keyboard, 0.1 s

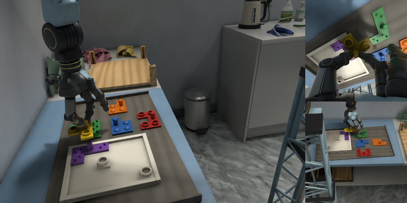R -254 392 645, 0 100 1, 31 -1 95, 10, tips 0 -19 175, 30 98 175, 0 15 177, -30 95 177. Camera 506, -3 46 89, 100 6 0

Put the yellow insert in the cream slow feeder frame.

> d6 s22 e1 x10
